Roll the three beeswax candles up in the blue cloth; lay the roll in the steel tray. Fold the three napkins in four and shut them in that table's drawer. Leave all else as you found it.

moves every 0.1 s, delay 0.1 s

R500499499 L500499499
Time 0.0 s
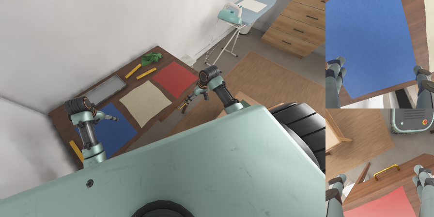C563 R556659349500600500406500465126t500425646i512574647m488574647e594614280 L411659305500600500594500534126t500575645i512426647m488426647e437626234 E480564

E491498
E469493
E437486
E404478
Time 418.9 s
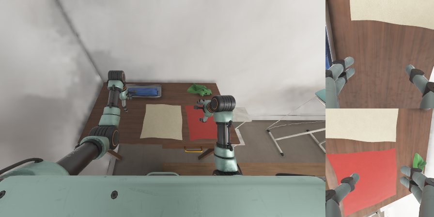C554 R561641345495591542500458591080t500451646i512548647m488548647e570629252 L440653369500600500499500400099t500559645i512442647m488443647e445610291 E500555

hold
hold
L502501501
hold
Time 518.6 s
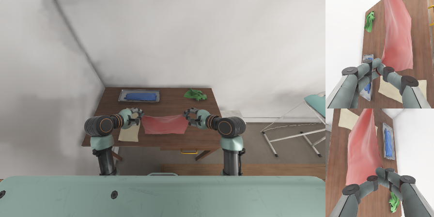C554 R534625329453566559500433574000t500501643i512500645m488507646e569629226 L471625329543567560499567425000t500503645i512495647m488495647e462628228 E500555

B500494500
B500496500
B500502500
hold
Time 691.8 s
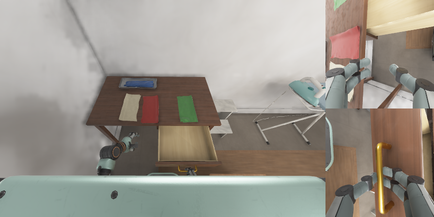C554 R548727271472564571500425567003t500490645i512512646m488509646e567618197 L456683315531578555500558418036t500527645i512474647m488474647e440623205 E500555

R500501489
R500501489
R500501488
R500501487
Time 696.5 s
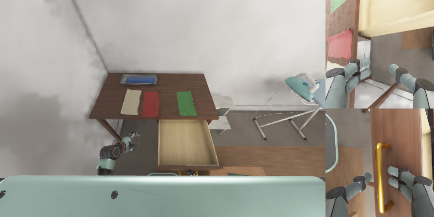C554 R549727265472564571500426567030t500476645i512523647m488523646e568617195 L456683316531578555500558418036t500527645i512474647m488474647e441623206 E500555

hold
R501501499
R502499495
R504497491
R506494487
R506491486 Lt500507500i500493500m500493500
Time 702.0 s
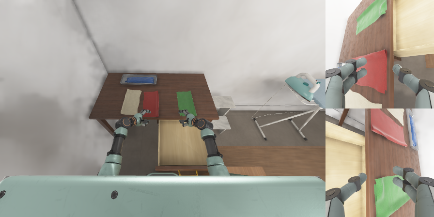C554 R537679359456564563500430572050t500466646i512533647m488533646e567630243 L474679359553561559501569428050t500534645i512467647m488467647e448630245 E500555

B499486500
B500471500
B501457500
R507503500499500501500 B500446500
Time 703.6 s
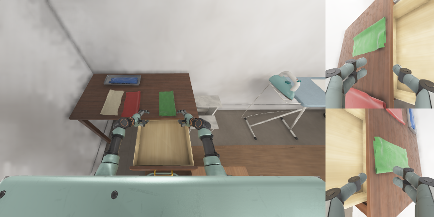C554 R531680359456565562500431572050t500466646i512533647m488533646e556631244 L468679358552561559500569428050t500534645i512467647m488467647e438630245 E500555

hold
hold
hold
hold
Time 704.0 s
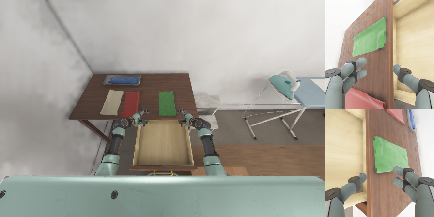C554 R531680359456565562500431572050t500466646i512533647m488533646e558631244 L469679359553561559501569428050t500534645i512467647m488467647e439630246 E500555

B500493500
B500484500
B500480500
B500486500
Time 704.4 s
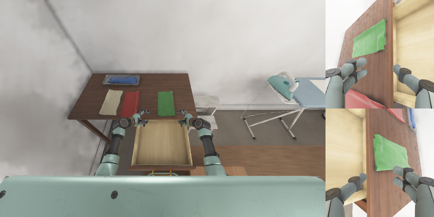C554 R532680359456565562500431572050t500466646i512533647m488533646e558631244 L469680359553561559501569428050t500534645i512467647m488467647e440630246 E500555

hold
hold
hold
hold
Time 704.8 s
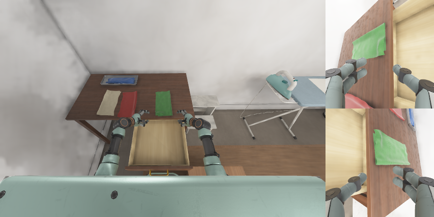C554 R531680359456565562500431572050t500466646i512533647m488533646e557631244 L469679359552561559501569428050t500534645i512467647m488467647e438630246 E500555

hold
hold
hold
hold
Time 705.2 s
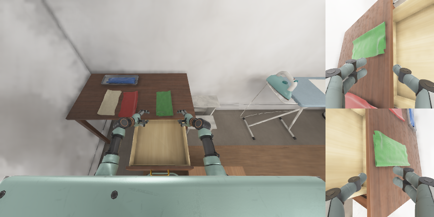C554 R531680359456565562500431572050t500466646i512533647m488533646e557631244 L468679359552561559500569428050t500534645i512467647m488467647e438630246 E500555

hold
hold
R500504499e500503500 L500504499e500503500
R501510499e500510500 L501510499e500510500
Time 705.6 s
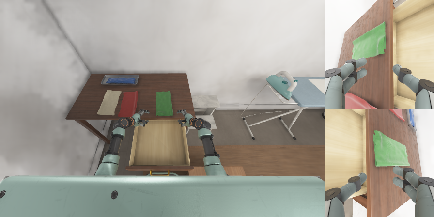C554 R531680359456565562500431572050t500466646i512533647m488533646e558630244 L469680359552561559501570428050t500534645i512467647m488467647e439630246 E500555

R501516499e500515500 L501515499e500515500
R500515500e500515500 L500515500e500515500
R500509500e500509500 L499509500e500509500
L499503499
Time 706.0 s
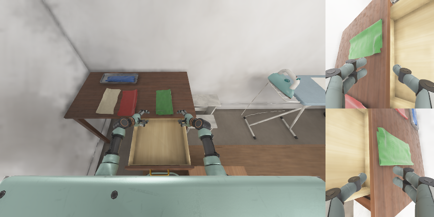C555 R531680359456565562500431572050t500466646i512533647m488533646e557631243 L469679359552561559501570428050t500534645i512467647m488467647e438630245 E500555

hold
hold
R500501499
Rt500498500i500502500m500502500 Lt500502500i500498500m500498500
R498501500t500493500i500507500m500506500 L502501501t500508500i500493500m500492500
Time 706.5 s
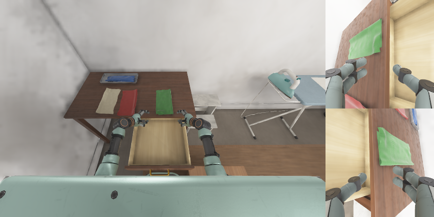C554 R531680359456565562500431572050t500466646i512533647m488533646e557631244 L469680358552561559501569428050t500534645i512467647m488467647e438630246 E500555

R497501501t500494500i500506500 L505501502i500493500
R495501503500499501500 L508501503500501499500t500505500
R494501504 L510501503
R494502505500499502500 L511502504
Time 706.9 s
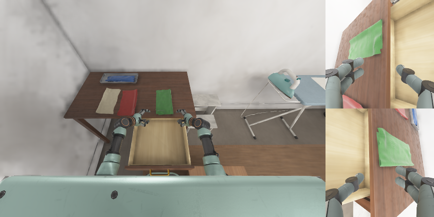C554 R530680360455565562500431572061t500460646i512539647m488538646e556630245 L471680360553561559501569428064t500541645i512461647m488460647e441630247 E500555

R493503505500498502500 L512502505500501499500
R493503505 L512503506
R492503505501499501500 L513505506500501499500
R491505505501498502500 L514506506
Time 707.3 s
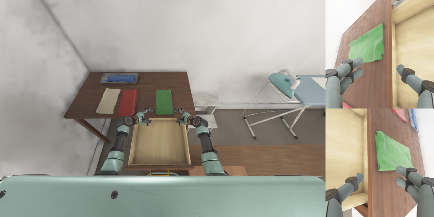C554 R526681363452563561500431572062t500460646i512539647m488539646e555630249 L477681363555560558500569428064t500541645i512460647m488460647e444630251 E500555

R491507506500498502500 L514506506501501499500
R492507507 L514507506501501499500
R492509506500499501500 L514509506500501499500
R492510505500498502500 L513510506500501499500
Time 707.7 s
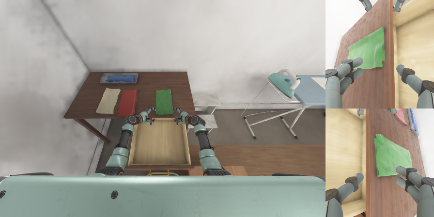C554 R523684365450562560500431572062t500460646i512539647m488539646e554629253 L483683365556559558500570428064t500541645i512460647m488460647e447629255 E500555

R491511505500498502500 L514511506500501499500
R492511506500499502500 L513512505500501499500
R493511505500499501500 L512512505500501499500
R494511505500498501500 L511511505500501499500
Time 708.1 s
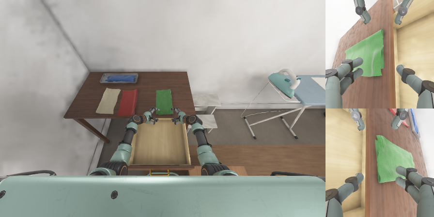C555 R519688368446561559500431572062t500460646i512539647m488539646e553628259 L489688368558558557500570428064t500541645i512460647m488460647e450627261 E500555

R494511504 L510510504
R495509503500499501500 L509509504500501500500
R495508502 L508509503500501500500
R497505502 L504506501
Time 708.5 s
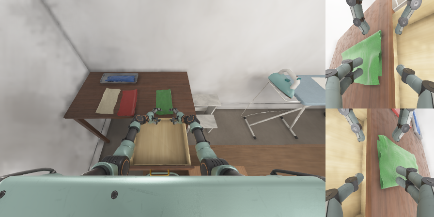C555 R516693370444560557500431572062t500460646i512539647m488539646e552626263 L493693370560558556500570428064t500541645i512460647m488460647e451625267 E500555

R499503500
L500500499
hold
hold
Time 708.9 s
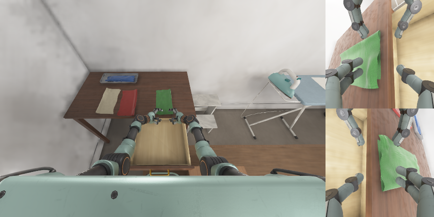C555 R516693370444560557500431572062t500460646i512539647m488539646e552626264 L494693370560558556500570428064t500541645i512460647m488460647e451625267 E500555

hold
L499501500
R499500500 L499501501
hold
R499500500 L499501500
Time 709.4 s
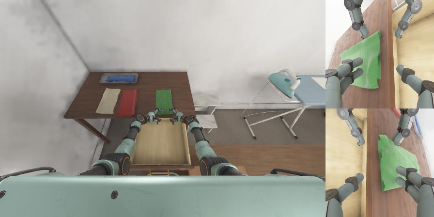C555 R516693370444560557500431572062t500460646i512539647m488539646e552626264 L494693371560558556500570428064t500541645i512460647m488460647e451624267 E500555

hold
hold
R500504500 L500504499500500499500
R500507500 L500507500
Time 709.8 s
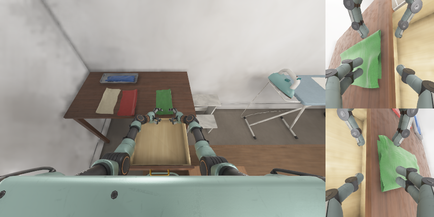C554 R515694370444560557500431572062t500460646i512539647m488539646e552626265 L493694371560557556500569428064t500541645i512460647m488460647e451624268 E500555

R500509501501500501500 L500509501
R500510501 L501510501
R500510501 L501511501
R500510501 L501510500
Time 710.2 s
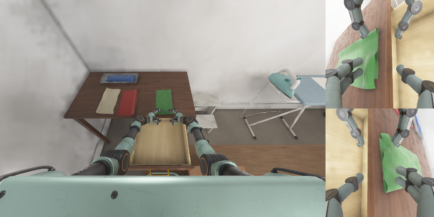C555 R515697371444559558500430572062t500460646i512539647m488539646e553625268 L494697371560557556501569428064t500541645i512460647m488460647e451622272 E500555

R500509500500499500500 L500508501
R500507500 L500508500
R500504500
hold
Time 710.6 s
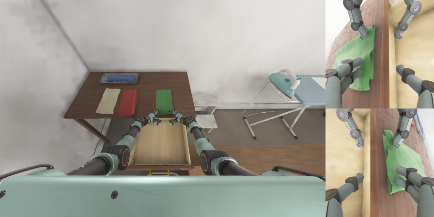C555 R515700371443559557500430572062t500460646i512539647m488539646e553624270 L494700372560557556501569428064t500541645i512460647m488460647e450621275 E500555

L500501499
R500501499
hold
hold
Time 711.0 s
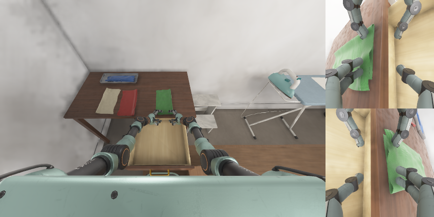C555 R515700371443559557500430572062t500460646i512539647m488539646e553624271 L494700372560557556501569428064t500541645i512460647m488460647e450621275 E500555

R500502500
L500502500
R499502500
R499503500 L500502499
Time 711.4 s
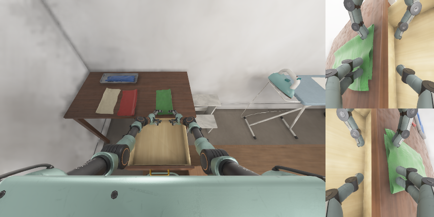C555 R515701371443559557500430572062t500460646i512539647m488539646e553623271 L494701372560557556500569428064t500541645i512460647m488460647e450621275 E500555

R498503499 L501502499
R499503499
R499503499 L501502500
R499503500
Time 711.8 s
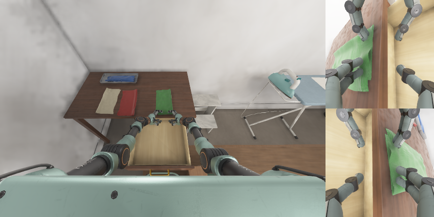C555 R515701371443559557500430572062t500460646i512539647m488539646e553623272 L494701371560557556501569428064t500541645i512460647m488460647e450621276 E500555

R499503499 L501502500
R499503499 L500502500
L500502500
Rm500499501
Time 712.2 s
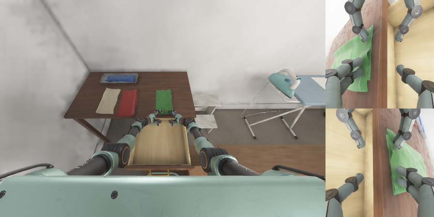C554 R515702371443559558500430571063t500460646i512539647m488541646e553623273 L494701372560557556500570428064t500541645i512460647m488460647e450620276 E500555

Rm500498501
hold
Rm500497500
R500503500m500496500 L500502499
L500503499
Rm500495500 L500504500
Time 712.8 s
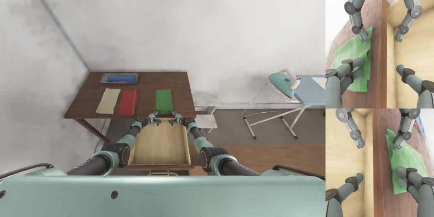C554 R514702372443559558500430571063t500460646i512539647m488542647e553623273 L494702372560557556501569428065t500541645i512460647m488458647e450620277 E500555

R501503499
Rm500494500 L499503500m500502500
L500504500
R500504500
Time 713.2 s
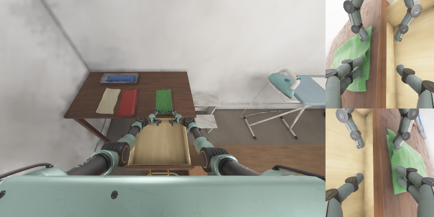C554 R515702372443559558500430571063t500460646i512539647m488542647e553623273 L494702372560557556501570428065t500541645i512460647m488457647e450620278 E500555

Rm500493500 Lm500504500
hold
Rm500492500 Lm500505500
R501503499 Lm500506500
Rm500491499
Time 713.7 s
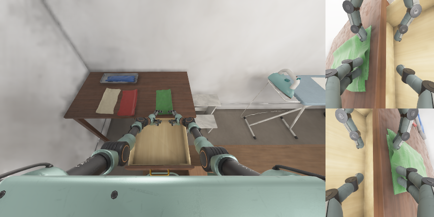C554 R515702372443559558500430571063t500460646i512539647m488541647e553623273 L494702372560557556501570428065t500541645i512460647m488457647e450619278 E500555

Lm500507500
hold
R500504499
Rm500491499 Lm500507500
hold
Lm500508500
Rm500491500
Rt500502500i500499500m500496500 L500503499t500498500i500502500m500503500
R501503498500500500500t500507499i500495499m500494500 L500503499500500500500t500493500i500506500m500506500
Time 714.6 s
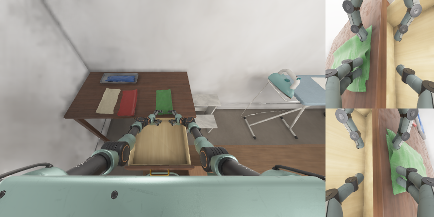C554 R515702372443559558500430571063t500460646i512539647m488540646e553622273 L494702372560557556501570429065t500541645i512460647m488458647e450620278 E500555

R501503498501501500500t500501500i500499500m500499500 L500503498502501500500t500499500i500501500m500501500
R500503498502501500500t500505500i500495500m500494500 L500502498502500500500t500495500i500504500m500506500
R500502497502500500500t500502500i500498500m500500501 L500502497502500500500t500498500m500503500
R500501497502500500500t500504500i500497500m500497500 L500501497503500500500t500497500i500504500m500505500
